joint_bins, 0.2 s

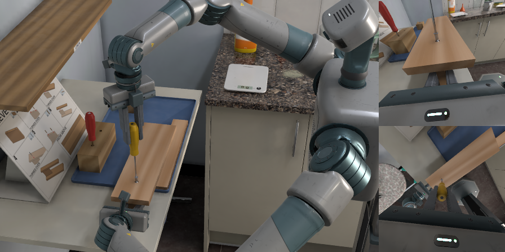R joints 119 -1 -108 72 -57 83 111, 610 101 270, 0 -1 -100, -69 -72 1, 27. L joints 49 46 -60 92 -57 53 -72, 610 104 30, 3 -91 -40, -100 -3 0, 18. Torso joints 740. Base. Camera 201 1258 1136, 17 -81 -56, -98 -21 0

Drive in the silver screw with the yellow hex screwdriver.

135 125 116 128 140 120 205 0 128 128 128 128 128 128 128 0 128 128 128 128
